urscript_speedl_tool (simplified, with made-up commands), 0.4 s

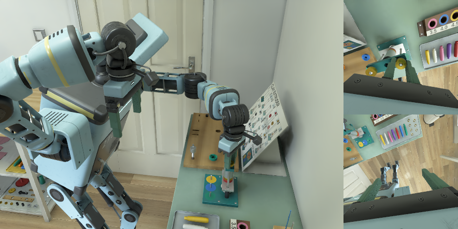R -123 395 631, 0 100 0, -30 0 -95, 110. L 200 713 821, 0 100 0, -66 0 -75, 26. Base. Camera 904, -1 52 86, 100 2 0

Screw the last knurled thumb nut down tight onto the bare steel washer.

right: speedl(in_tool([0.000, 0.000, 0.000, 0.00, 0.00, 0.00]), a=5)
right: rq_move(0)
left: speedl(in_tool([0.001, 0.002, 0.000, 0.00, 0.02, 2.03]), a=5)
left: rq_move(254)
set_base([0.000, 0.000, 0.000])
